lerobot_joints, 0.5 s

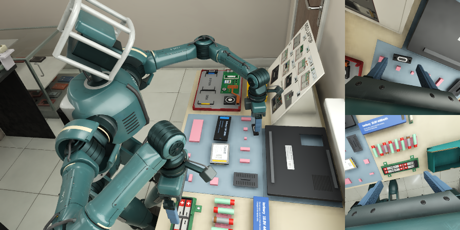R joints 114 71 -81 114 -68 115 -131, 351 -325 254, -1 0 -100, 0 -100 0, 110. L joints 89 32 -92 80 90 -87 57, 540 171 52, 0 0 -100, 16 -99 0, 76. Torso joints 266. Base. Camera 507 -690 866, -26 71 -66, 97 21 -15
{"right_j1.pos": 113.8, "right_j2.pos": 70.5, "right_j3.pos": -81.4, "right_j4.pos": 113.7, "right_j5.pos": -68.3, "right_j6.pos": 114.9, "right_j7.pos": -131.3, "right_grip.pos": 100, "left_j1.pos": 89.3, "left_j2.pos": 32.4, "left_j3.pos": -92.1, "left_j4.pos": 79.7, "left_j5.pos": 90.1, "left_j6.pos": -87.4, "left_j7.pos": 56.6, "left_grip.pos": 69, "t1.pos": 266.0, "forward.pos": 0.0, "left.pos": 0.0, "turn_left.pos": 0.0}

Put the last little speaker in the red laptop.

{"right_j1.pos": 113.8, "right_j2.pos": 70.6, "right_j3.pos": -81.4, "right_j4.pos": 113.7, "right_j5.pos": -68.3, "right_j6.pos": 114.9, "right_j7.pos": -131.3, "right_grip.pos": 100, "left_j1.pos": 86.2, "left_j2.pos": 32.1, "left_j3.pos": -92.9, "left_j4.pos": 79.1, "left_j5.pos": 87.9, "left_j6.pos": -84.5, "left_j7.pos": 56.5, "left_grip.pos": 69, "t1.pos": 266.1, "forward.pos": -0.1, "left.pos": 0.0, "turn_left.pos": 0.0}
